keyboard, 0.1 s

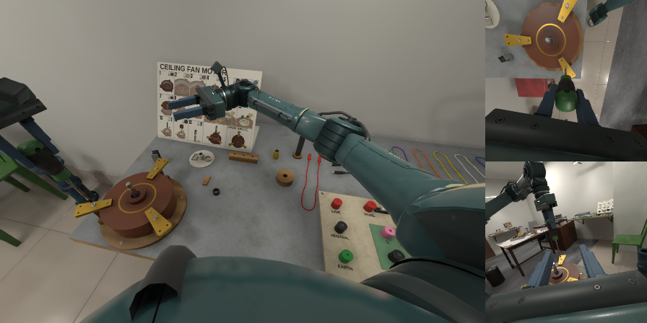R -178 253 438, -89 0 -45, -45 -1 89, 48. L -393 242 255, 0 100 0, -41 0 -91, 32. Base. Head -18 46. Camera 506, 0 72 70, 100 0 0

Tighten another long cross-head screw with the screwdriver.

L> a1 r1 q12 x32
